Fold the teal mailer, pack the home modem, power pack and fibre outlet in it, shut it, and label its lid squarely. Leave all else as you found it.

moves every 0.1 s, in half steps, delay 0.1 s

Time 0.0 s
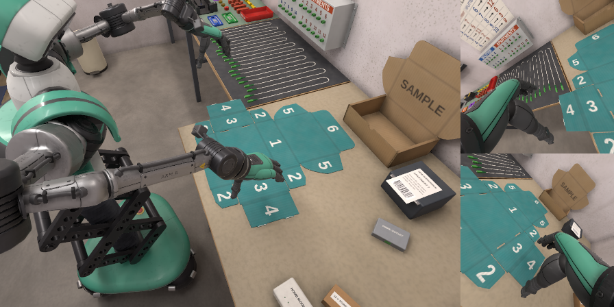C550 R512642349500600500582500557096t515488623i521606624m504606625r487607622l472604602e430562288 L483622462500600499418500443096t515512623i521394624m504394625r487393622l472396602e396601497

hold
R500494500 L498494500
R498482500e498502488 L498480500e504504490
R498464500500500498500e497494479 L498462498e503500482
R498450498e500482478 L498450498500500498500e502488478
R498444498e501476482 L496444497e502480476
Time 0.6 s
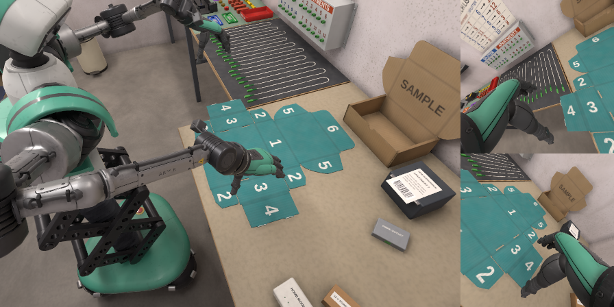C550 R512636349501600500582499557096t515488623i521606624m504606625r487607622l472604602e429561285 L482615462500600499418500443096t515512623i521394624m504394625r487393622l472396602e397600494

R498446500e503474484 L498446500e502476478
R500454502e504470488 L500454500e499472482
R502460500e504468490 L502460500e497470483
R500462500e506468491 L502462500e497472483
R500458500e506466491 L500460502e497470483
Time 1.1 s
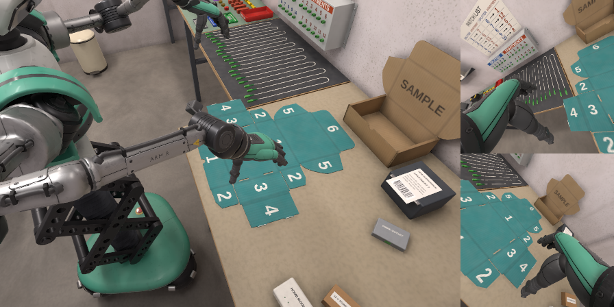C550 R512624349501600500582499557096t515488623i521606624m504606625r487607622l472604602e430553281 L482603462501600499418500443096t515512623i521394624m504394625r487393622l472396602e397593489

R500454500e505464493 L500456500e499470482
R500456500e505464493 L500458500e499472482
R500460502e505464493 L500462500e499474480
R500468502500500502500e509464495 L502468502e497478481
R500480500e507474497 L502482500500500502500e501492482
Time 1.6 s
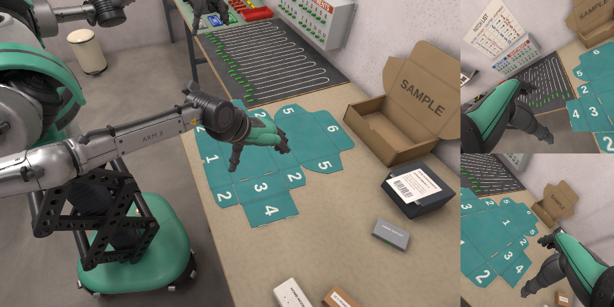C550 R512613349501600500582499557096t515488623i521606624m504606625r487607622l472604602e432544280 L482592462501600499418500443096t515512623i521394624m504394625r487393622l472396602e396586484

Le502506486
hold
hold
hold
R500496500
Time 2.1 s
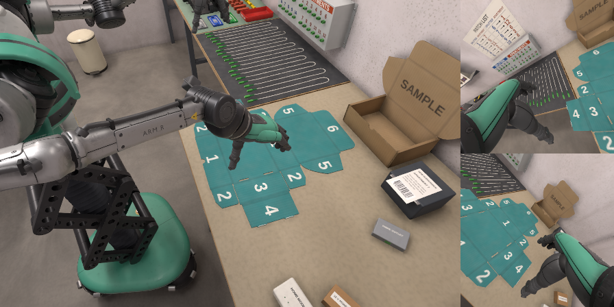C550 R512612349500600500582500557096t515488623i521606624m504606625r487607622l472604602e432543280 L483592462500600499418499443096t515512623i521394624m504394625r487393622l472396602e397587482

B499499498
B498493490
B494484478
B491474466
B487466456
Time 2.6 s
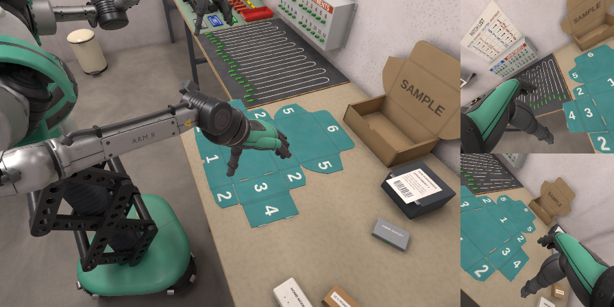C550 R511612338500600499585500552096t515488623i521606624m504606625r487607622l472604602e428543271 L488592452500600498415499447096t515512623i521394624m504394625r487393622l472396602e403587475

B486461449
B484459446
B485461447
B486465452
B489471460
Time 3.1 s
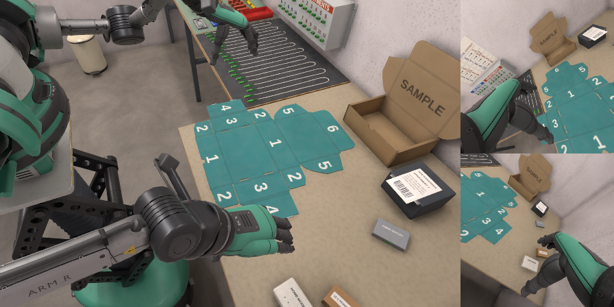C550 R503612287500600500594500535096t515488623i521606624m504606625r487607622l472604602e410543242 L503592403500600500406499465096t515512623i521394624m504394625r488393622l472396602e423587447

B492478470
B496488483
hold
hold
hold
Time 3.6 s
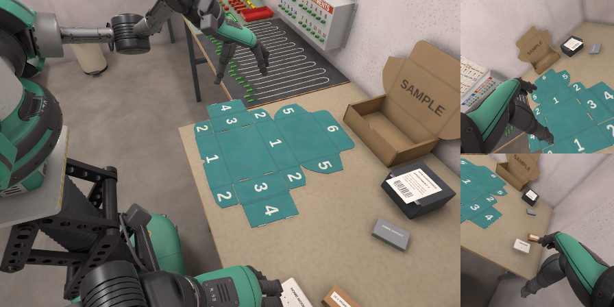C550 R500612278500600500595500531096t515488623i521606624m504606625r487607622l472604602e403543234 L505592394500600499405499469096t515512623i521394624m504394625r487393622l472396602e429587438

hold
hold
L499498494
hold
hold
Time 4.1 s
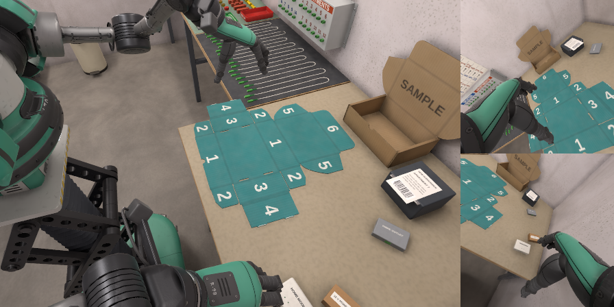C550 R500612277500600500595500531096t515488623i521606624m504606625r487607622l472604602e404543234 L505592393500600499405499469096t515512623i521394624m504394625r487393622l472396602e428587438

hold
Le502514488
L500498498e504538464
Le505554444
Le503556434
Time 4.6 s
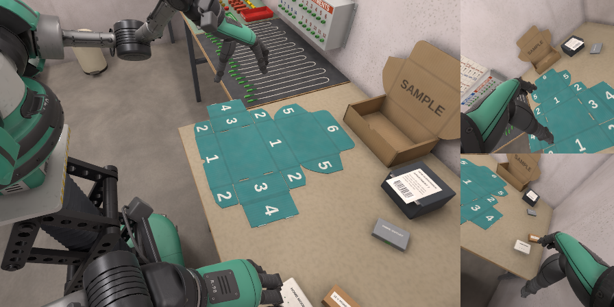C550 R500612277500600500595500531096t515488623i521606624m504606625r487607622l472604602e404543234 L505592394500600499405499469096t515512623i521394624m504394625r487393622l472396602e429593432

Le499552429
L498500500e498544425
Le496538422
Le494530422
Le495518442
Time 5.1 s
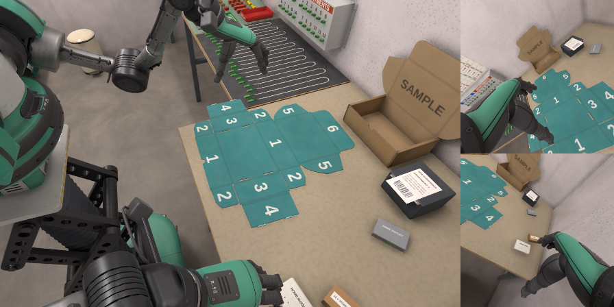C550 R500612277500600500595500531096t515488623i521606624m504606625r487607622l472604602e404543234 L505592394500600499405499469096t515512623i521394624m504394625r487393622l472396602e429604413

hold
hold
hold
R509508520502496498500t500503501i500497501m500497500r500497500l500498501 L504512515501504496500t500497501i500503501m500503500r500503500l500502501e494510521
R520516538503492494500t500508501i500492501m500491500r500491500l500494503 L506526527501506494500t500492501i500508501m500509500r500509500l500506503e487518544
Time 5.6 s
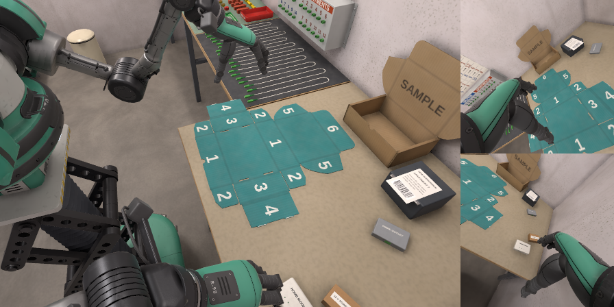C550 R501613278501600500595499532096t515488623i521605624m504606625r487606622l472604603e404543234 L505593394500600499405500470096t515512623i521395624m504394625r488394622l472396603e428605411

R529524555505490493500t500512501i500489501m500488500r500488500l500492504 L510538540501508492500t500488501i500511501m500512500r500512500l500508504e478524563
R536526565505488493500t500512500i500488500m500488500r500488500 L513542545500510490500t500488500i500512500m500512500r500512500e472522574
R540534577508486491500t500504501i500499500m500499500r500495500l501495502 L513552555500514488500t500496501i500501500m500501500r500505500l500505502e461522589
R547538587508484489500t500519501i500491501m500495500r500496500l501495502 L514560561500516488500t500481501i500509501m500505500r500504500l501505502e451520599
R550540593508482487500t500501500i500500499m500500499 L514562565500516486500t500499500i500501500m499500500e445522586
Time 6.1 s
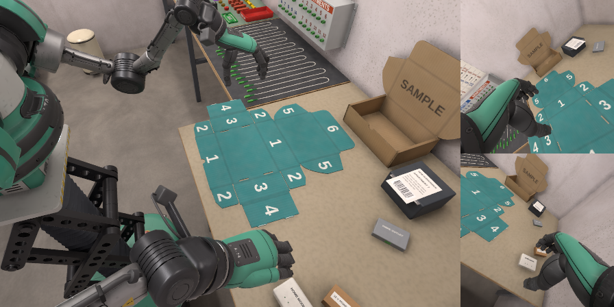C550 R510620296507600506590491542074t515504625i521592626m504594625r488592622l473594607e419557233 L508605407510600500403509480074t515496626i521408626m504406625r488408622l472406607e420611431

R550540591508482487500t501515499i500492500m500495500 L516564565500516486500t500485499i500508500m500505500l500502501e445532554
R550538591508482487500t500494499i500502499m500498500r500499500 L516562565498516486500t500506499i500497499m500502500r500501500
R550540591508482487500t500503499i500496500m500496500 L516564565500516486500t500497500i500502500m500503500
R550542593508482485500t499492499i500502500m500499500 L516564565500514486500t500508500i500498500m500501500
R550540593508482485500 L516564565501514484500
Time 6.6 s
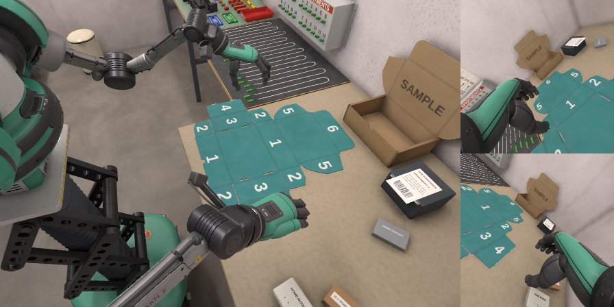C550 R523631320515598515581479555063t515510624i521587625m504588625r488590622l473592608e436583240 L513621423522598498403521493065t515491625i521412626m504411625r488410622l472408608e406618442

R550540591508480487500t500495500 L515562567501516484500t500505499
R552540592508480487500 L515562567500516486500
R552540592508482487500 L516562565500516486500
R552542592508482485500 L516564565500516486500
R552540592508482485500 L516564565501514484500
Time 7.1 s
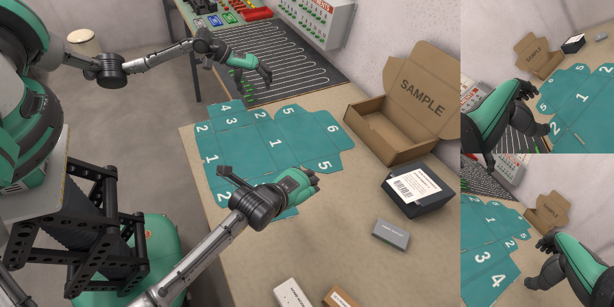C550 R538643346523594527566465566069t515505624i521589626m504589625r488590622l473592608e448601259 L518639442535594494407535509070t515496624i521411626m504411625r488410622l472408608e397621447

R550540589508482487500 L514562565501514484500
R546536580508484489500 L513556559500514486500
R539530569508486489500 L512548553502512488500
R533524558506490491500 L509540542502510490500
R527520545503492492500 L509530532501508492500
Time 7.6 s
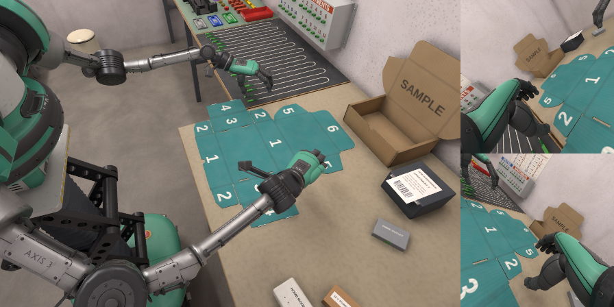C550 R548651366526590535555456571069t515505624i521589626m504589625r488590622l473592608e456608280 L521652455544590491412545518070t515496624i521411626m504411625r488410622l472408608e397619449

R518510525503496494500 L505516517
R507504507 L501506504
hold
hold
hold
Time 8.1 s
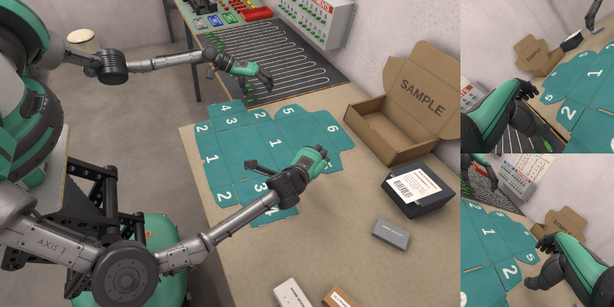C550 R550652368527589537553455572069t515505624i521589626m504589625r488590622l473592608e457610285 L522653457545589490413546519070t515496624i521411626m504411625r488410622l472408608e399619449

hold
R501516496 L505516493
R504532490 L508530485
R504548488 L509544483500502500500
R504548490 L506548489
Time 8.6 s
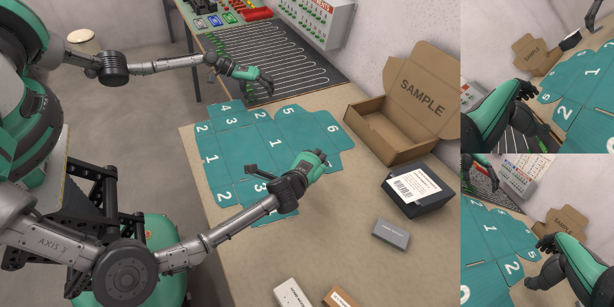C550 R550659366527589537553455572069t515505624i521589626m504589625r488590622l473592608e456612287 L523660454544589490413545520070t515496624i521411626m504411625r488410622l472408608e401619446

R498544498 L503544494
R496532501 L496532497
R489516506e497502495 L487516494
R479506505e496500477 L472512487
R464506496 L455510477
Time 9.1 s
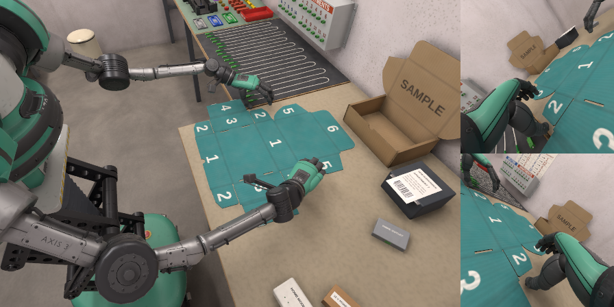C550 R548664366527589536553454572067t513507624i521589626m504589625r488590622l473592608e455614288 L521665452545589490413546520065t513491624i521411626m504411625r488410622l472408608e399622444

R450506484t502497500 L440508470t502506501
R438504472t503495500 L431508464t503509501
R432504467t503493500 L429506464t503511500
R434504467t503492500 L429508464t504512500
R436504467 L431510464t504513499
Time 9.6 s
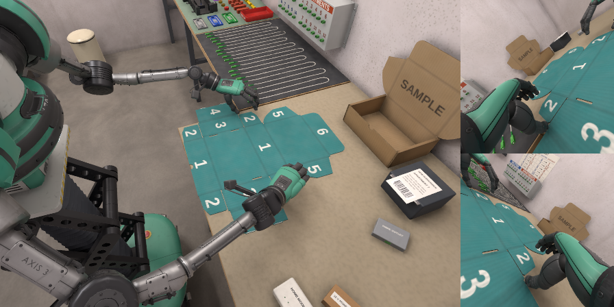C550 R535664360528589536553454572066t515508625i521589626m504589625r488590622l473592608e448614271 L505665445545589491413546520065t513491625i521411626m504411625r488410622l472408608e381628447

R436506469t501492499 L431510464t504513499
R434506469500500502500 L431512464t505513499
R432506469t501491499 L429512462t505514499
R434504471 L431512462t505514498
R446504473t501491500 L438512468t506515498
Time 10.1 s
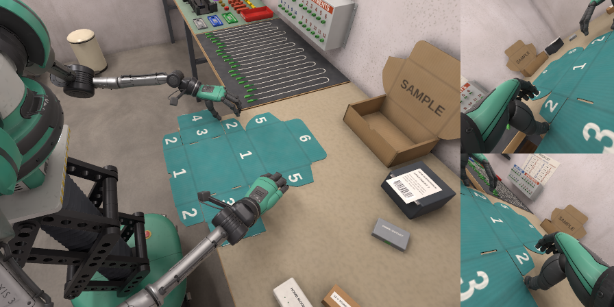C550 R518664351528589536553454572069t515505624i521589626m504589625r488590622l473592608e439611257 L488664436545589491413546520067t514493624i521411626m504411625r488410622l472408608e363631447

R461504477 L453510476t505515498
R486494486t501492500 L479500491t505515498
R507482493 L501486504
R514464500t499495499 L509468508
R508454501t499504500 L503454505t499502500
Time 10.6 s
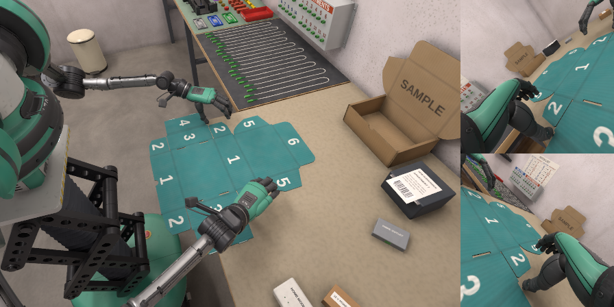C550 R517659349527589536553455572076t516498624i521589626m504589625r488590622l473592608e437608253 L485660435544589490413545520082t519507622i521411626m504411625r488410622l472408608e359631447

R500466500t499506500 L498466500t496492502
R496484499 Lt496489502
hold
L502500500
Rt500501500 B499500500
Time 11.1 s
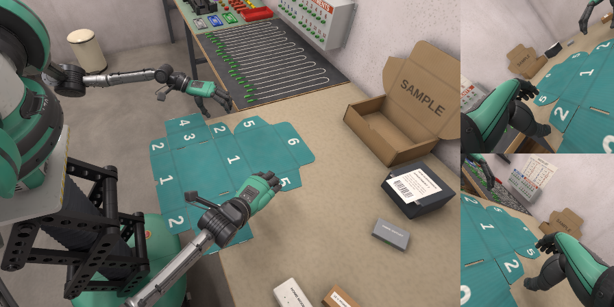C550 R516656349527589536553455572070t515503624i521589626m504589625r488590622l473592608e437607252 L485657435544589490413546520071t515496625i521411626m504411625r488410622l472408608e359630448

B490499500
B476497501
B463495501
B461494501
B470496500
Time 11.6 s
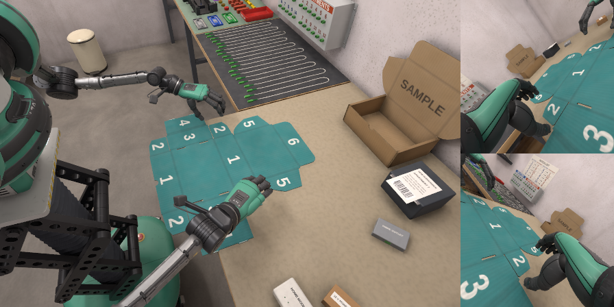C550 R502655343527589536553454572070t516504624i521589626m504589625r488590622l473592608e426607247 L471657429545589490413546520071t515496625i521411626m504411625r488410622l472408608e348630442

hold
hold
hold
hold
hold
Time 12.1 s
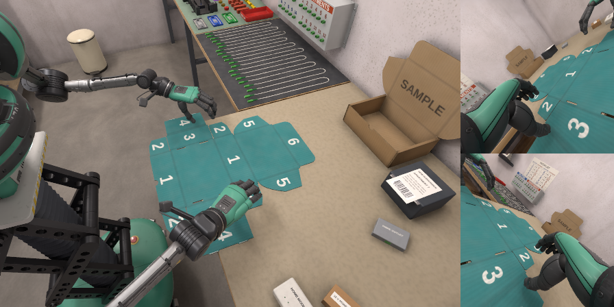C550 R504657343526589536553455572070t516504624i521589626m504589625r488590622l473592608e423607246 L472658429544589490413545519071t515496625i521411626m504411625r488410622l472408608e345630441

hold
L494496497
hold
hold
hold
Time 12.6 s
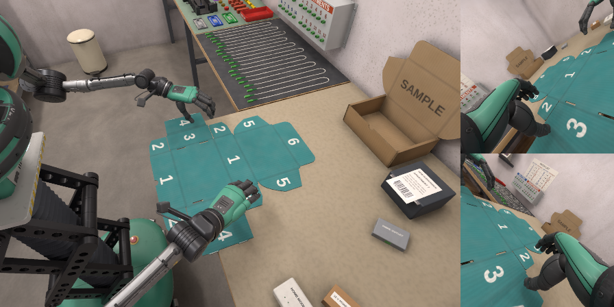C550 R502656342527589536553455572070t516504624i521589626m504589625r488590622l473592608e423607245 L470657428544589490413545520071t515496625i521411626m504411625r488410622l472408608e344630441

R485498495500506500500t499502500m500499500r500499500l500497501 L497498495502506502500t500502500i500498500m500497500r500498500l500498499
R467498491500512498500t499508500i500494500m500493500r500493500l500490501 L495498493505514505500t500507500i500492500m500492500r500492500l500494497
R453500488502516498500t500513500i500489500m500488500r500488500l500486501 L497498493507518507500t500513499i500490500m500487500r500487500l500490496
R447500489502520498500t500512500i500489500m500488500r500488500l500488500 L497498493507520509500t500513498i500487498m500486500r500486500l500490495
R439500488502526498500t500511500i500489500m500488500r500488500l500490500 L498498489508524511500
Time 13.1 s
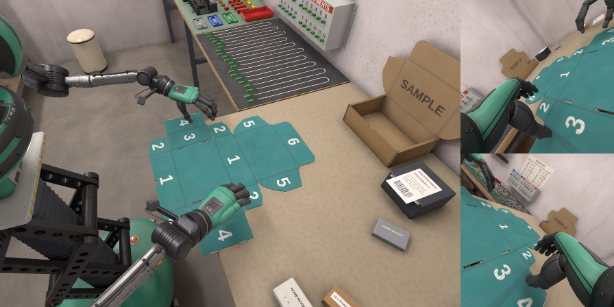C550 R494656341531589534560454565048t515515624i521580626m504578625r488579622l473578609e411614244 L469657427539591489414540531095t515508624i521400625m504398626r488397622l472399604e347627446

R429500486503528496500t500509500m500495500r500495500l500496500 L498498486510530514500t500504499i500495499
R421502489501530496500t500502500i500494500m500495500r500495500l500497500 L497498481512534514500
R416502494500530498500t500502500i500495500m500497500r500496500 L497498479512536516500
R415500500500528498500t500502500i500497500m500499500r500497500 L498498475512536516500
R416500509500524498500t501512497i500493498m500497499 L500498474512534516500
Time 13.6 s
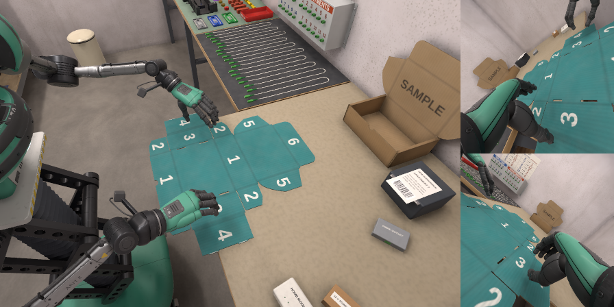C550 R474656338541587527573451548032t515522624i521570626m504570625r488570622l473572609e377629253 L468657422524597489423525559096t515512623i521394624m504394625r488393622l472396602e357622451

R415502514500520498500t500501500i500499500m499500500 L501500468512534516500
R416504519500516498500t500499500i500501500m500499500 L504500464512536516500
R420504521500510498500 L507500459512536516500
R425506526500506500500e412470542 L510500451512534514500
R436516532e441474527 L515502432512534514500
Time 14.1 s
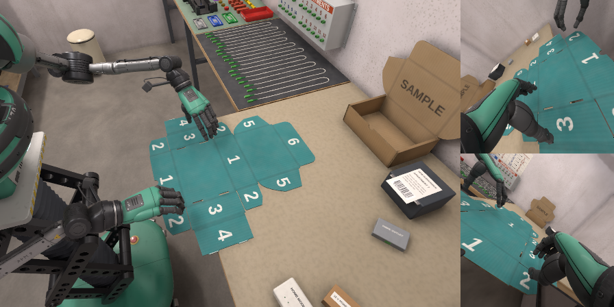C550 R452657343545587521578450537029t515525624i521569625m504569625r488570622l473572609e347626269 L469658411506600496445507584096t515512623i521395624m504394625r488393622l472396602e372619449

R448526534e463482518 L522506416512530514500
R468540525503500496500e477490515 L527512411509520510500
R486546514503500492500e483496519 L527518419503510505500
R499546506506500489500e478496537 L517530448
R507538505506500487500 L507538479
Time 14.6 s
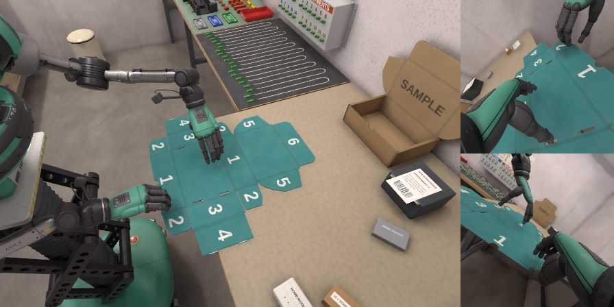C550 R446668347550583524575444536029t515525624i521569625m504569625r488570622l473572609e339623275 L475663393499600501457499590096t515512623i521395624m504394625r488393622l472396602e387620439

R519522509506498487500 L500546498
R528510513504498490500 L500546502
R535504512503500494500 L500536500
R531500509503502496500 L500526500
R519488505t500501500
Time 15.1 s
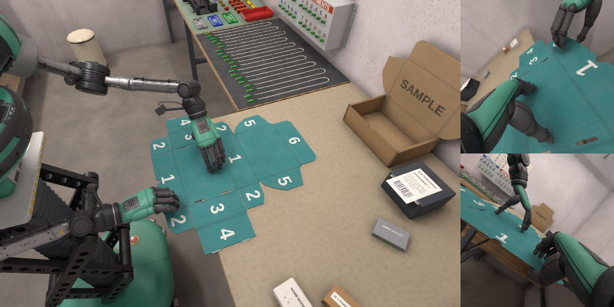C550 R452670350555579526571439534031t515523624i521569625m504569625r488570622l473572609e341627284 L475669392502600498457502590096t515512623i521395624m505395624r488393622l472396602e386621437

R510476502t500500501i500503500m500503500r500502500l500502500 Lm499498501
R508466501
R510460502500500502500t500501500i500504500m500504500r500503500l500503500 Lm499497502
R515456505497500506500i500502500
R521454507496498510500t500503499i500502500m500503500r500503500l500503500e571524439
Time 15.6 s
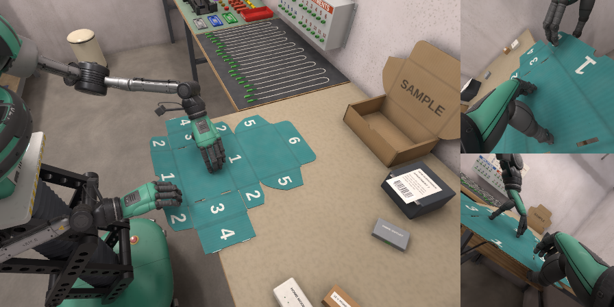C550 R454662351555579526572439534041t515517625i521573625m504573625r488573622l473575609e345629277 L475669392502600497457503590096t515513623i521395624m505395625r488393622l472396602e386622437

R527458510494498513500t500501499i500504500m500504500r500504500l500504500e584528445 Lm498496501
R531464511494500513500t500502499i500503500m500503500e580526466 Lt500499500
R534468514494500513500t500502499i500504500m500504500r500504500l500504500 Lm498495501
R536474514493500515500t500503499i500503500m500503500r500504500l500504500
R542478517493500517500t500502499i500505500m500505500r500505500l500505500 Lm498495501
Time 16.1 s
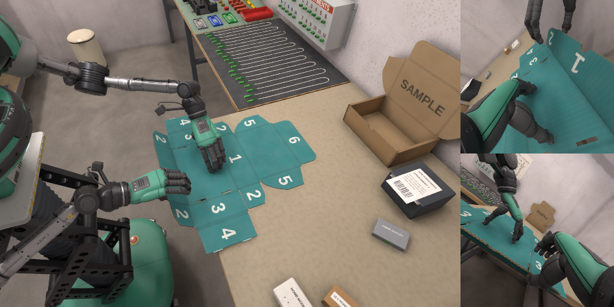C550 R461654353546586522578449537053t514510624i521578625m504578625r488579622l473581609e365635270 L475669392503600497457503590096t515512623i521395624m504395625r488393622l472396602e386622437

R546482518493500517500 Lt500498500
R550486518491500517500t501504500i500505500m500505500r500504500l500504500 Lt500498500m499495501
R552492519491500517500r500503500l500503500 Lt500497500
R557502523491500521500t503503500i500505500m500505500r500505500l501502500 Lt500497501
R563514526490500527500t503505500i500503500m500503500l500503500 Lm502497501
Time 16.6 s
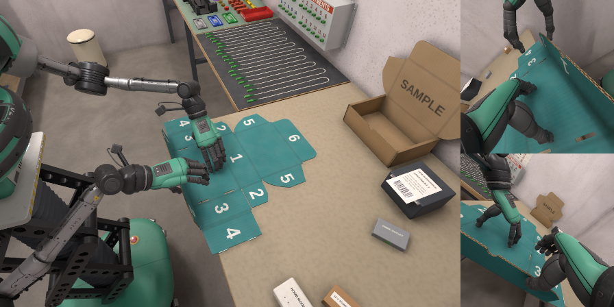C550 R474651358530594514585467541066t513505624i521586625m504586625r487586622l473587609e384641279 L475669393503600498456503590096t515510623i521395624m501392626r488393622l472396602e386622437

R565526527487500530500t504503501i500505500m500505500r500505500l500502500e597502550 Lm503498501
R561536524485500530500i500503500m500503500l500503499e602490533 Lt500498500
R548540518488500524500t504503501l500502499e579488523 Lt500498500m504498500
R535536512493500519500 Lm504499500
R517526507496500510500
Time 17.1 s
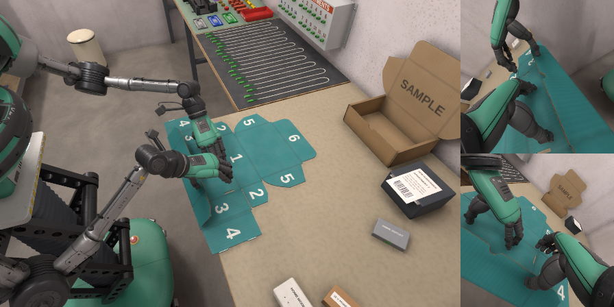C550 R484659363508600504590491543069t515504624i521589625m504589625r487590622l473588610e406639288 L475669393503600498456503590096t516510623i521395624m502392625r488393622l472396602e386622437

R508512501 Lm504500501
R496500497503500494500t502503501
R487490494506500489500 Lt499498501m505500501
R476478488509502483500 Lm505501501
R466472484509502479500
